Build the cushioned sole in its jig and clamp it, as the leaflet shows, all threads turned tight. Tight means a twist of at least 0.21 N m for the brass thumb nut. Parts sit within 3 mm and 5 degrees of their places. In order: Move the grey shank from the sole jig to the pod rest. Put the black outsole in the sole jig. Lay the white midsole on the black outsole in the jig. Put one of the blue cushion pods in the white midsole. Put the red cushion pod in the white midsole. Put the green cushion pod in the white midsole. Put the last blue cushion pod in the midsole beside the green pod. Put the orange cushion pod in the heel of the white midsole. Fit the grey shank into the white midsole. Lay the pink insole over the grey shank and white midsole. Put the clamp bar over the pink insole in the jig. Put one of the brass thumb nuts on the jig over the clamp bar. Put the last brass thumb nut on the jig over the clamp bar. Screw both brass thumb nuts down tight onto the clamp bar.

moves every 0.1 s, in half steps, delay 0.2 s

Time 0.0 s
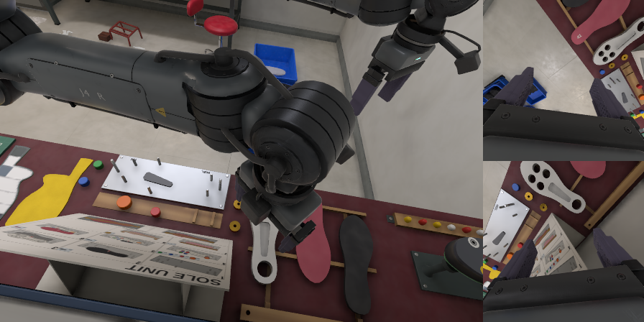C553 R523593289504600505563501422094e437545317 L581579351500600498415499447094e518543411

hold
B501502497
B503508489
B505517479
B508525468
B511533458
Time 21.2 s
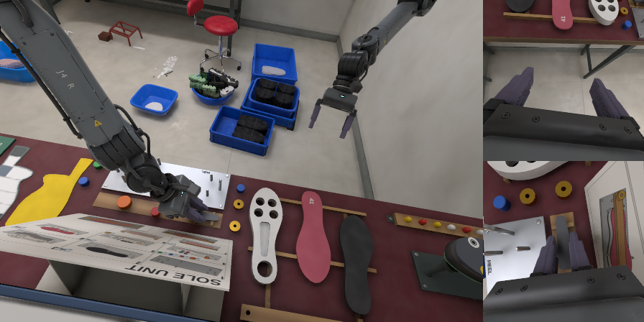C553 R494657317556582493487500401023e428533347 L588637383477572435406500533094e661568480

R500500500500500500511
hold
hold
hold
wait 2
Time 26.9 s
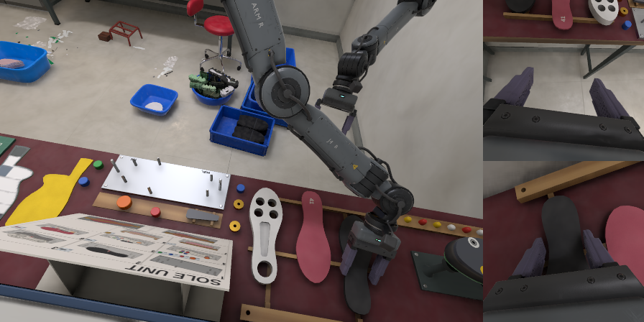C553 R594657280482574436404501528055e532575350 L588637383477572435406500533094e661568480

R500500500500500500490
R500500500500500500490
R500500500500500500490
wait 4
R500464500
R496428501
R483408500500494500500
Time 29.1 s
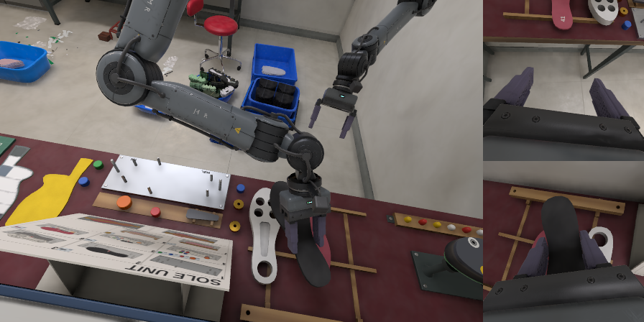C553 R546632293523575439406500465053e449572354 L588637383476572435406500534094e661568480

R414502545503464500500
R415502549503464500500
R416500551501464502500
R418500554501464502500
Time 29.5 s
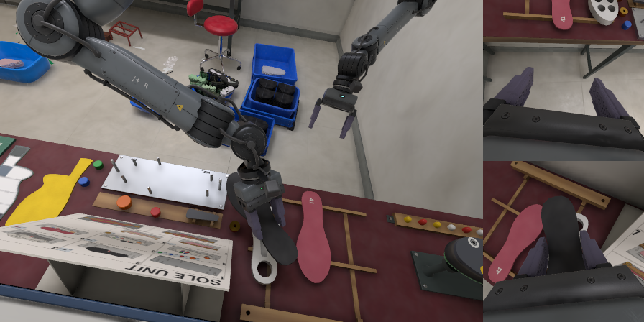C553 R527632303539576448420501440053e429548353 L588637383476572435406500534094e661568480

R419500558501464502500
R418500561500464500500
R419500563500464500500
R421500564501462502500
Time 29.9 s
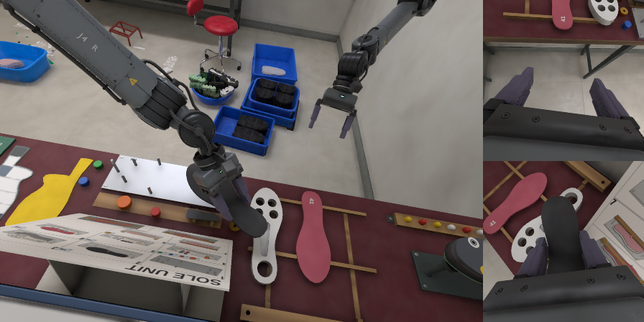C553 R511632314550577459436500423053e425520346 L588637383476572435406500534094e661568480

R421500564501464502500
R419502566501464502500
R419506566500464503500
R427526560500468500500
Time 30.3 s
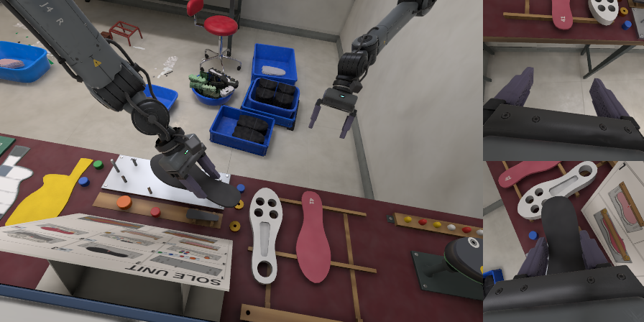C553 R491632330559577477464500407053e430506340 L588637383477572435406500533094e661568480

R437548550500472500500
R460560534501482502500
R482558516
R495536503501498502500
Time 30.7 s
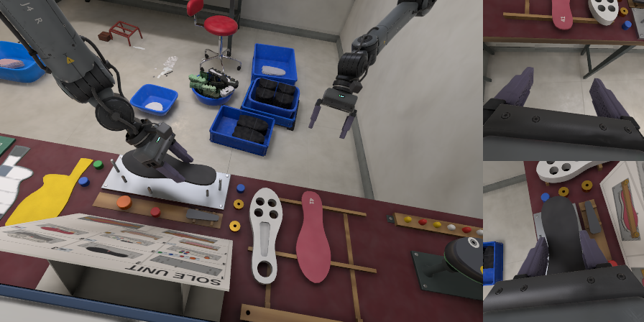C553 R478641341563577490484500401053e427512343 L587637383477572435406500533094e661568480

R498514501
R499504498
R499502498498500501500
hold
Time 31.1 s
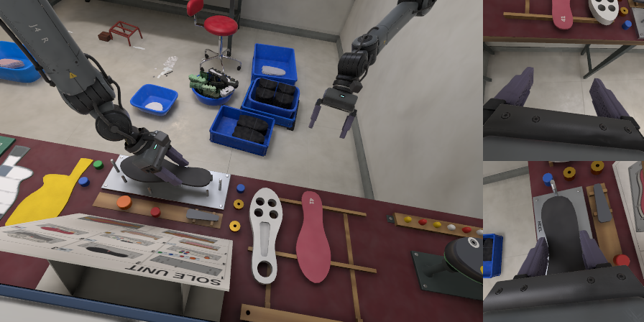C553 R477646342562578491485501401053e425517346 L588637383477572435406500533094e661568480

R500498500
hold
hold
R503514500
R506526501498500504500
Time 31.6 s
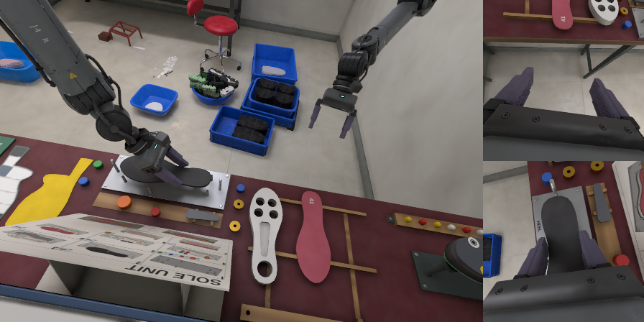C553 R477647342562578490485500401053e425516346 L588637383477572435406500533094e661568480

R504532502
R500532500
R499534498
R500532500
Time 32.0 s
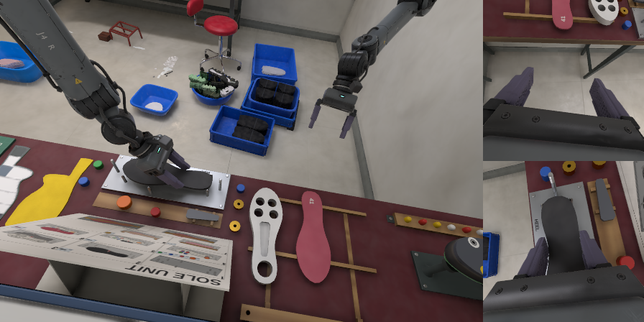C553 R478652342561579490485499401053e423523350 L588637383477572435406500533094e661568480

R500520500
hold
hold
hold
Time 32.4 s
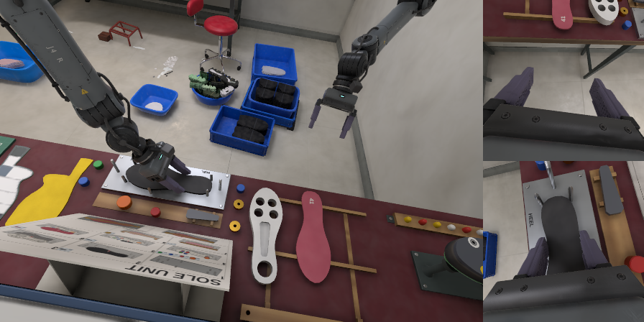C553 R478658342561579489485499401053e422528353 L588637383477572435406500533094e661568480

R501500502500500500515
hold
hold
hold
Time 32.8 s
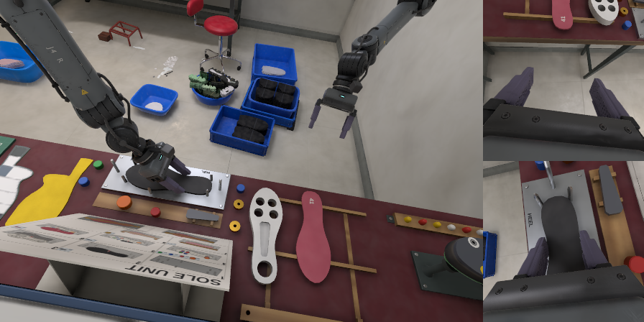C553 R478658342561579489485498401053e422528353 L588637383477572435406500533094e661568480

hold
hold
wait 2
R500500500500500500460
R500500500500500500460
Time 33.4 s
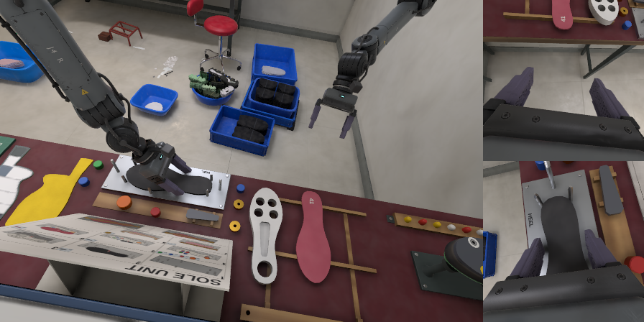C553 R478658342561579489485498401068e422528353 L588637383477572435406500533094e661568480

R500500500500500500460
hold
R500500500500500500460
R500500500500500500490
R498500501500500500490
R496500501500500500490
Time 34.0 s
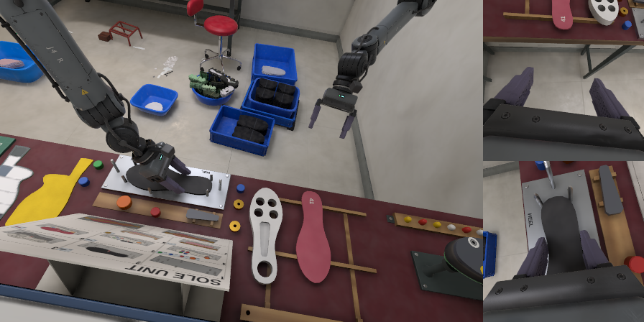C553 R478658342561579489485498401053e422528353 L588637383477572435406500533094e661568480

R496500501500500500490
R497500500
hold
hold
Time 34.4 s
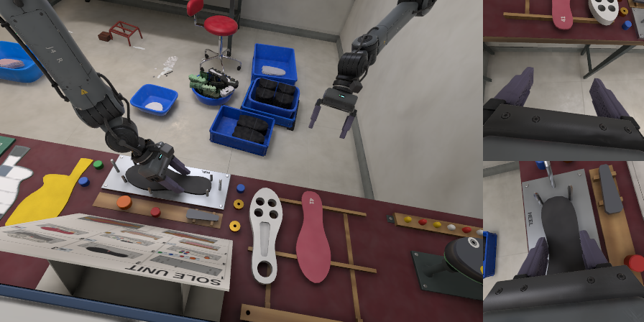C553 R478658342561579489485498401053e422528353 L588637383477572435406500533094e661568480

hold
hold
hold
hold
R500500500500500500515
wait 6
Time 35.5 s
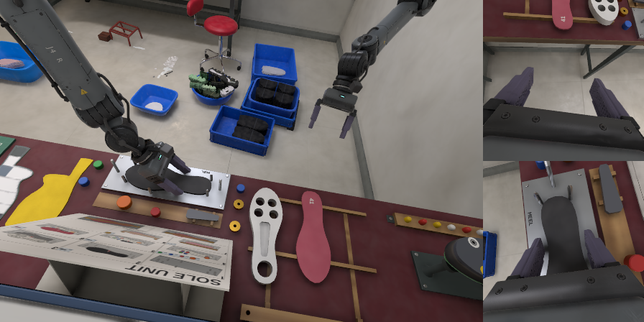C553 R478658342561579489485498401068e422528353 L588637383477572435406500533094e661568480

hold
R510468500500506500500
R521440502500514500500
R536448502500524500500
R550472504500532497508
R557486508500536497500
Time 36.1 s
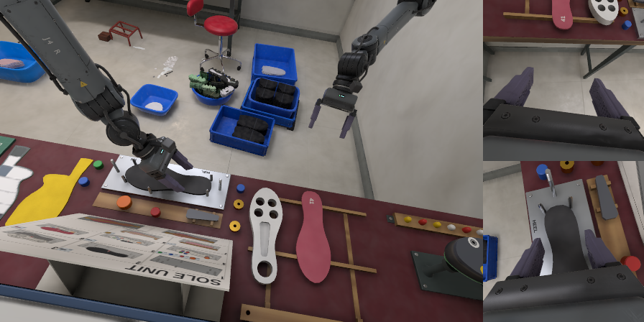C553 R481650342560579485478498403068e424520349 L588637383477572435406500533094e661568480

R558490505500536497500
R556488502499536498500
R554490500499536498500
R555490495499536498500
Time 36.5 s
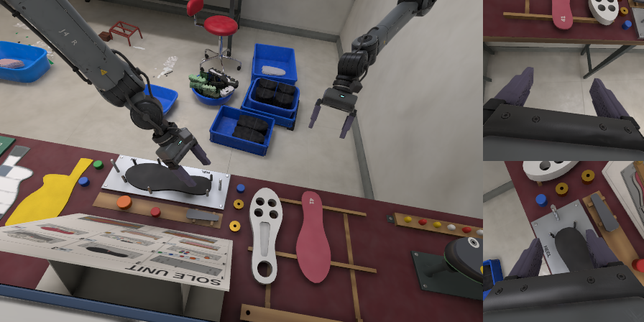C553 R493646343555578469452499412076e422526353 L588637383477572435406500533094e661568480

R552490487499536498500
R551490478499536498500e497560547
R549490472499536498500
R548490463499536498500
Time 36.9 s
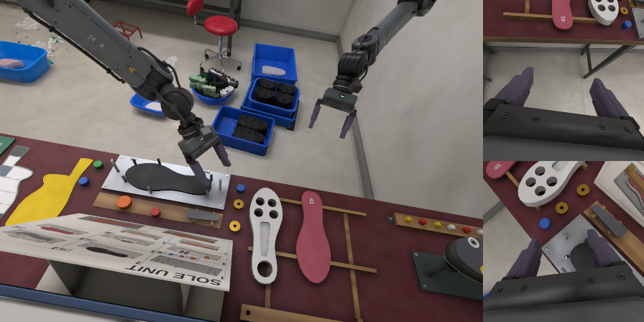C553 R505644341545577455430499429076e421539362 L588637383477572435406500533094e661568480

R546488455499536498500
R545488446499534498500
R543490440497534500500
R541490431497536500500
